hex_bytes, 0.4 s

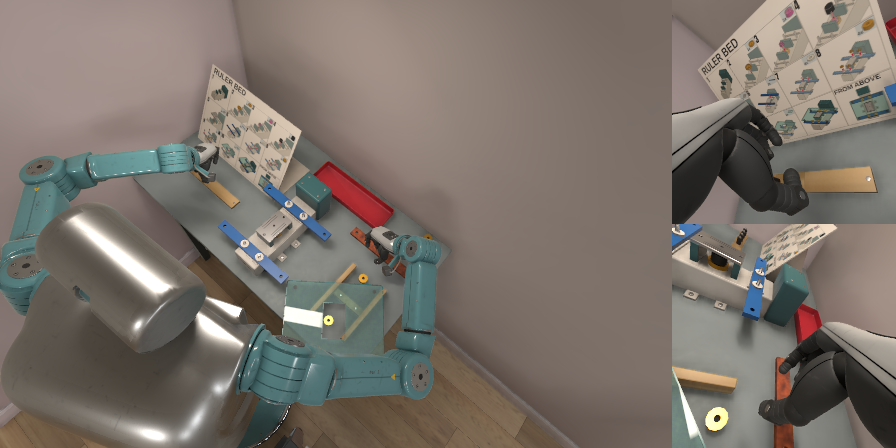R 179 1011 409, -15 98 -8, -42 1 91, 26, tips 15 18 125, 15 74 126, 6 44 74. L -309 969 645, 0 100 0, -19 0 -98, 21, tips 17 -22 106, 17 -72 107, 6 -43 74. Base. Camera 1120, 6 90 44, 100 -7 0

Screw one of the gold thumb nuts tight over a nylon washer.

3A16448277B97119AFBC0800800800800800800800800800800800800800800800C80800800800800800800800800800800800800
